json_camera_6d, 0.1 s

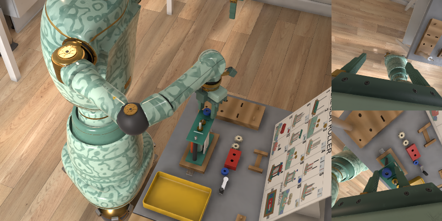R 138 0 1487, 1 67 75, 70 53 -48, 44. L 264 -387 1672, 2 66 75, -37 70 -61, 110. Base. Camera 1280, -2 -66 -75
{"right": {"position": [0.138, 0.000, 1.487], "rotation": [0.715, -0.528, 0.459, 0.699, 0.528, -0.482], "gripper": 0.044}, "left": {"position": [0.264, -0.387, 1.672], "rotation": [0.930, 0.265, -0.254, -0.366, 0.703, -0.610], "gripper": 0.110}, "base": [0.000, 0.000, 0.000]}

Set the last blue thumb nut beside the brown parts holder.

{"right": {"position": [0.138, 0.000, 1.487], "rotation": [0.715, -0.532, 0.454, 0.699, 0.525, -0.485], "gripper": 0.015}, "left": {"position": [0.264, -0.387, 1.672], "rotation": [0.930, 0.265, -0.254, -0.366, 0.703, -0.610], "gripper": 0.110}, "base": [0.000, 0.000, 0.000]}
